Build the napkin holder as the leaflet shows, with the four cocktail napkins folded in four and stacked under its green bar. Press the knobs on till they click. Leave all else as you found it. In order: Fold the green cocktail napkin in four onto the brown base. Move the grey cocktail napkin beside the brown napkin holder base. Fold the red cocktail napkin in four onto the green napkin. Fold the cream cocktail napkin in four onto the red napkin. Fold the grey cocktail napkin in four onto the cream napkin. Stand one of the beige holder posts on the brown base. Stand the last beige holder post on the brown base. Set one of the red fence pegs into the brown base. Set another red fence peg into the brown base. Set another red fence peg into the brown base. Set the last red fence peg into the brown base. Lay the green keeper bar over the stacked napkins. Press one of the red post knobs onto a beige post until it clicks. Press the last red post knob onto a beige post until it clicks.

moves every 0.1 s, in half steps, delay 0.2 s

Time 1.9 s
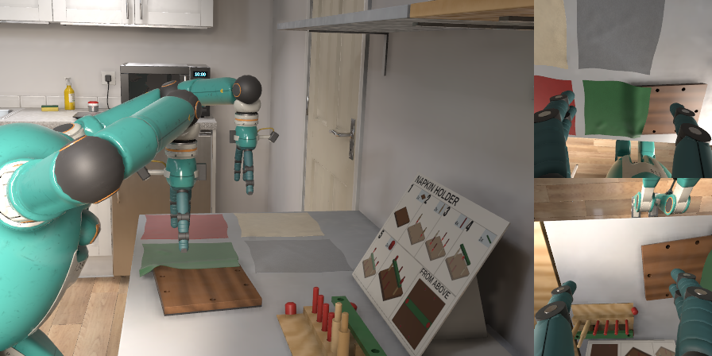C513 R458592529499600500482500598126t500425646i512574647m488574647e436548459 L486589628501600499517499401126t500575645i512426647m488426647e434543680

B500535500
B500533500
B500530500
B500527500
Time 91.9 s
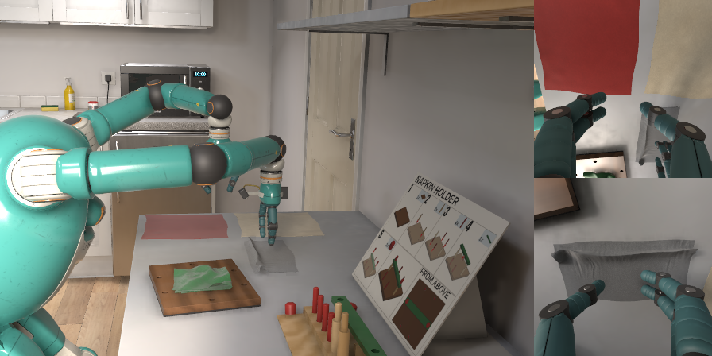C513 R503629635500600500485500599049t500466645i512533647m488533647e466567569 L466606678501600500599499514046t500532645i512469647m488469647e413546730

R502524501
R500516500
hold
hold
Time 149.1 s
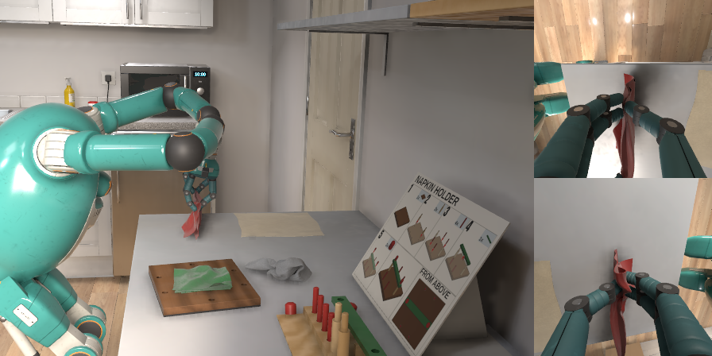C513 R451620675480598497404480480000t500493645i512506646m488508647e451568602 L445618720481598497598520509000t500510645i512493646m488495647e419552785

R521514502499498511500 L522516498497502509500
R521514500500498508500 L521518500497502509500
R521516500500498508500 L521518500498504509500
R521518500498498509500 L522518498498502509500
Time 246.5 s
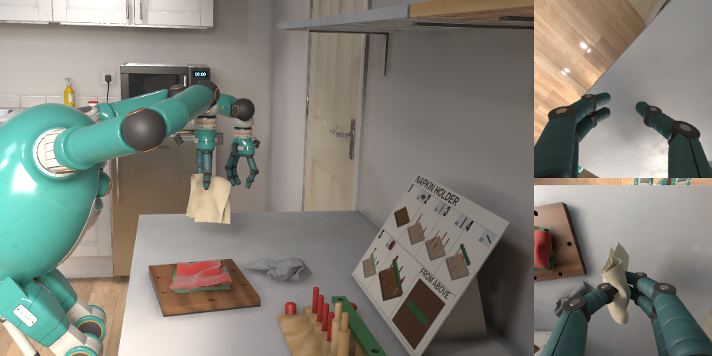C513 R460595641500600500478500598000t500490646i512504646m488506648e431551573 L481612725500600500577500436034t500526645i512475646m488475646e425552773

R507496398500496500500
R509496397498496501500
R510498399
R510500401
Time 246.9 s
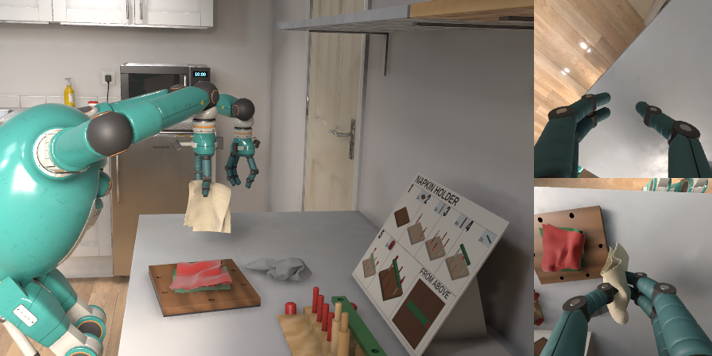C513 R461594618500600501475499597000t500490646i512504646m488506648e416551560 L481612725500600500577500436034t500526645i512475646m488475646e425552773

R511500405498502501500
R514500406498504501500
R514500408500506500500
R515502410
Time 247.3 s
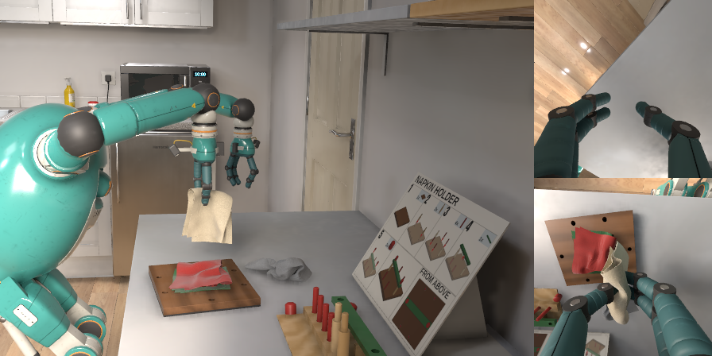C513 R464594594499600500475500597000t500490646i512504646m488506648e402551553 L481612725500600500577500436034t500526645i512475646m488475646e425552773

R515502410498504499500
R514500408498504499500
R515500410498504501500
R514504412500506500500
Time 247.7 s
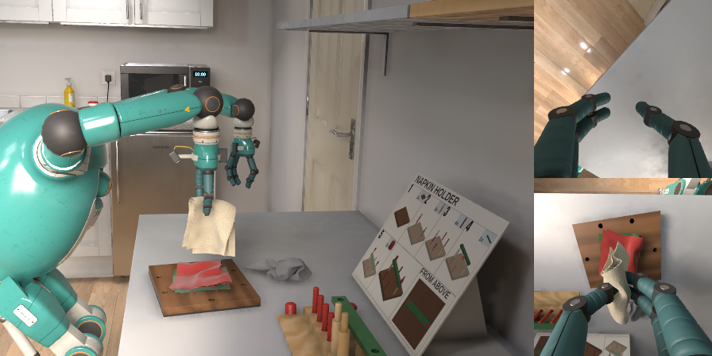C513 R467594574500600500479500598000t500490646i512504646m488506648e396550552 L481612725500600500577500436034t500526645i512475646m488475646e425552773

R515508418
R517510424498502499500
R519514432
R519518438
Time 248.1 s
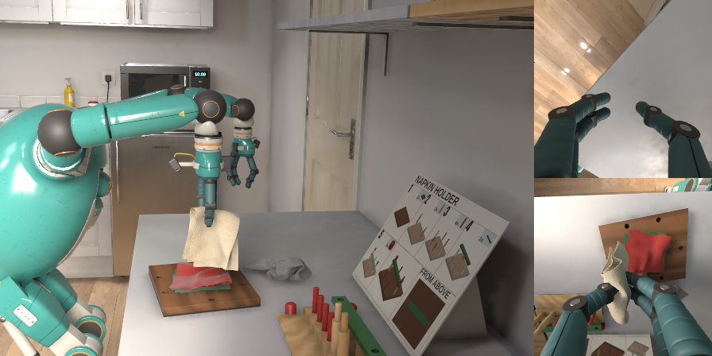C513 R470595556500600501482499598000t500490646i512504646m488506648e397550552 L481612725500600500577500436034t500526645i512475646m488475646e425552773

R520520440
R520522442
R520522442
R520522442500500500500
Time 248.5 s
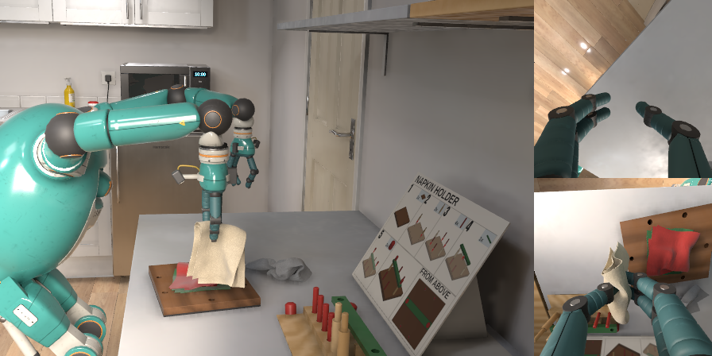C513 R474599542500600500482500598000t500490646i512504646m488506648e402552553 L481612725500600500577500436034t500526645i512475646m488475646e425552773

R518520447
R511512467e524502510
hold
hold
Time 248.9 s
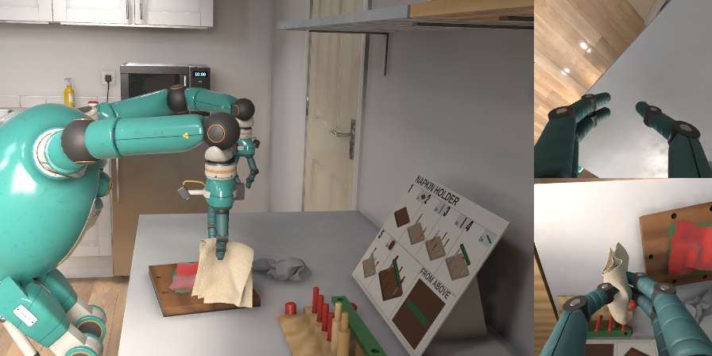C513 R478604530500600501482499598000t500490646i512504646m488506648e408555555 L481612725500600500577500436034t500526645i512475646m488475646e425552773

hold
R499500498
hold
hold
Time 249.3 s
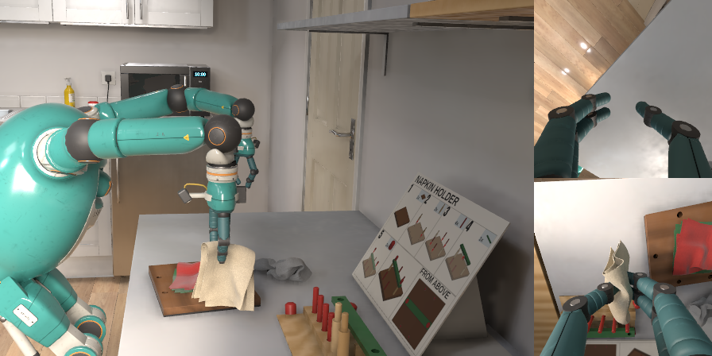C513 R478603530500600500482500598000t500490646i512504646m488506648e408554555 L481612725500600500577500436034t500526645i512475646m488475646e425552773

hold
hold
hold
hold
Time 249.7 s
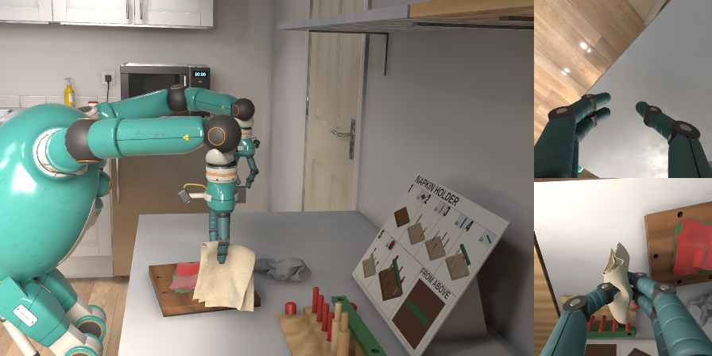C513 R478603530500600500482500598000t500490646i512504646m488506648e408554555 L481612725500600500577500436034t500526645i512475646m488475646e425552773

hold
hold
hold
hold
